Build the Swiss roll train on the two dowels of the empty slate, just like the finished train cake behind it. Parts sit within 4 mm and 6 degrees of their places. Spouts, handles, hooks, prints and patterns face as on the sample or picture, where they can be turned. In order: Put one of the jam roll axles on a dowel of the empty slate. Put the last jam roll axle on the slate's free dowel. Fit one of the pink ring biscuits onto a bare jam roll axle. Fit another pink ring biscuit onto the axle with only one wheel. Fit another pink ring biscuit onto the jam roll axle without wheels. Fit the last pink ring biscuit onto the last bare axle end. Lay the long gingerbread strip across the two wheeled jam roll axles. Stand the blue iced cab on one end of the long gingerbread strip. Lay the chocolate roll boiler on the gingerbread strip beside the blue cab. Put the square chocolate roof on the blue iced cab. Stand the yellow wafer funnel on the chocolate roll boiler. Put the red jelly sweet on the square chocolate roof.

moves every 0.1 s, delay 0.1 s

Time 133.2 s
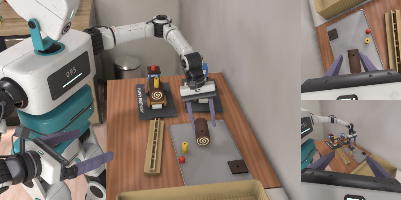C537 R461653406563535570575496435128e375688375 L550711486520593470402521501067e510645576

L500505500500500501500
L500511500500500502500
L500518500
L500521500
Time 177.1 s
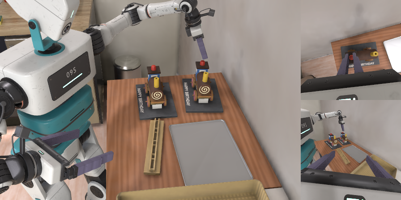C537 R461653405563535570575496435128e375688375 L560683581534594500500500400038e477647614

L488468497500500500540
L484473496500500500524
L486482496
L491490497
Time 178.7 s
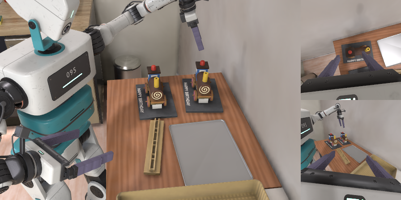C537 R461653405563535570575496435128e375688375 L553668579534594500500500400091e478645614

done
